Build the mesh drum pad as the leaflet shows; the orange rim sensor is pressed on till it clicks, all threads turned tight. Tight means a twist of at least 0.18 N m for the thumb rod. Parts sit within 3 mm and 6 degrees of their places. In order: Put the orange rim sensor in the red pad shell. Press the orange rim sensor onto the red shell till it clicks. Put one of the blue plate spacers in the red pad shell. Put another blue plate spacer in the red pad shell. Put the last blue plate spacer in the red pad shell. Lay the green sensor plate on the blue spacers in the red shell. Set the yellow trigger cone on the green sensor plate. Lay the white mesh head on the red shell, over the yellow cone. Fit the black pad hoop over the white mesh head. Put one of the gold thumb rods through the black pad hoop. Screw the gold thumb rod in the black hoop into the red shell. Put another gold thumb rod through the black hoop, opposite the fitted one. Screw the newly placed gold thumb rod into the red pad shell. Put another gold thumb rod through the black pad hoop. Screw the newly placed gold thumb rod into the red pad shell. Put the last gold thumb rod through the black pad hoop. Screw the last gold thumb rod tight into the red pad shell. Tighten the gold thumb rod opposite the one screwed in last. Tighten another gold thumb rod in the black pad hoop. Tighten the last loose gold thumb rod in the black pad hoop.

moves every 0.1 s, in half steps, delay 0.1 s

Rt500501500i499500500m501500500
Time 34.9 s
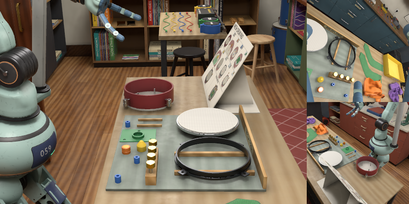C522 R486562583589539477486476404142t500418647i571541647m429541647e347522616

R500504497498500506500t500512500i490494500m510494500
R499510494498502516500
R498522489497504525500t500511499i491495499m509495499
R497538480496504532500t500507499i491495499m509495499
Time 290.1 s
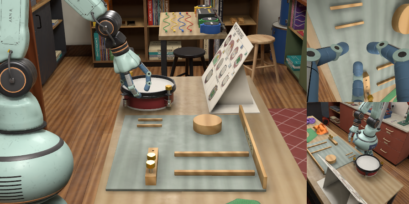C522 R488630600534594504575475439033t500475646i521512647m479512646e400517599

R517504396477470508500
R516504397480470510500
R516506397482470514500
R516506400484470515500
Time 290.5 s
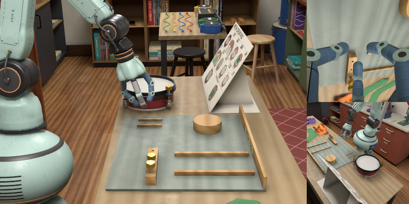C522 R492631577529596497588472462033t500475646i521512647m479512646e408517596

R518508401487468515500
R517508406491468516500
R516508407493468517500
R515510409494468518500
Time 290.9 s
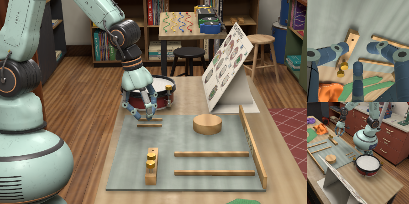C522 R495632556520598495597480486033t500475646i521512647m479512646e420519588

R514512416497468518500
R514514421500468517500
R512518429501466516500
R510520443502468514500
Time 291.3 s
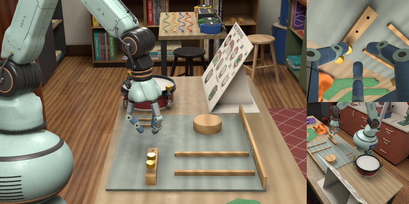C522 R498634537508600497599493511033t500475646i521512647m479512646e432524577

R505518459503472510500
R504514478502480507500
R502508491
R501504498500498500500
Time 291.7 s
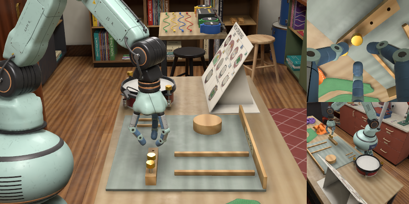C522 R499638528500600500595500531033t500475646i521512647m479512646e439529569

hold
hold
R498526503
R494552505
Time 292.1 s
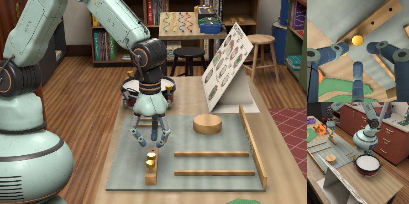C522 R499639528500600500595500532033t500475646i521512647m479512646e439530568

R494556505
R498544503
R500524500
hold
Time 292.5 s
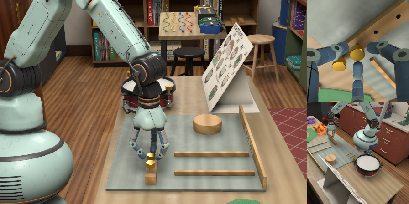C522 R499650529500600500595500532033t500475646i521512647m479512646e443532567

hold
R500500500
Rt500504500i496497500m503498500
hold
Ri496497500
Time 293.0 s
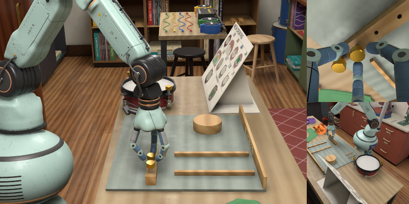C522 R499650529500600500595500532030t500477646i520512647m480512646e444533566

Rt500504501i495497500m503498501
Rt500504501i495498500m503498501
Rt500505500i495498500m504498500
Rt500503498i496498498m504498498
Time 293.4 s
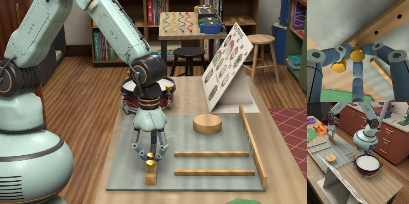C522 R499650529500600500595500532023t500481647i516509647m482510647e444533566

Rt500508496i489493494m511494494
Rt500514493i482489489m518490490
Rt500515493i481489488m519489489
hold
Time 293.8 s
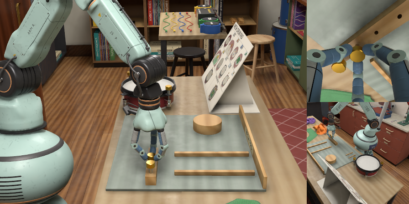C522 R499650529500600500595500532020t500482646i515508647m484510646e444533566

Rt500512494i484491490m515491491
Rt500510496i487493493m512492494
Rt500510495
R500498500
R500492500
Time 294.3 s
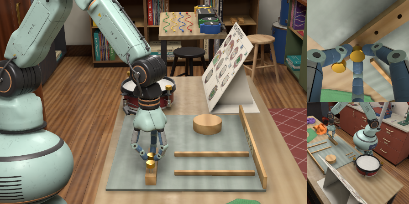C522 R499650529500600500595500532020t500482646i515508646m484509646e444533566

R500484500
R500478500
R500472500
R500470500t500512495i485492492m515491492
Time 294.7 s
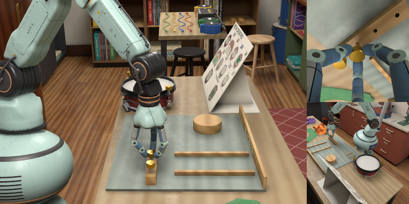C522 R499647529500600500595500532020t500482646i515508646m484509646e443532567

R500468500t500513494i483491490m516490490
R500464500t500515493i481490489m518489489
R500460500
R500464500m518490490
